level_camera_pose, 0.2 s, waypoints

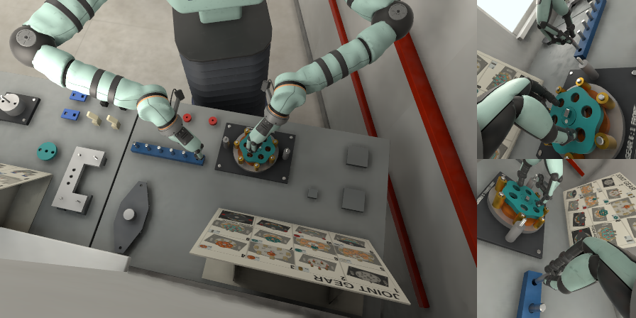R -146 855 353, 0 100 -1, 75 0 -67, 3, tips 12 30 104, 20 44 106, 6 46 105. L 31 859 376, 1 100 -2, 69 1 72, 30, tips 13 -10 105, 13 -67 105, 5 -37 62. Base. Camera 924, -3 93 36, 100 3 0
R463714338500600499575500433003t500500500i500500500m500500500 L508715344501600498569501572030t500500500i500500500m500500500 B500500500

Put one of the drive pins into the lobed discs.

R491704338502600498582497443000t502506498i500500498m500498499 L530705339500600499590501544020t500494500i500505500m500500501 B499500500
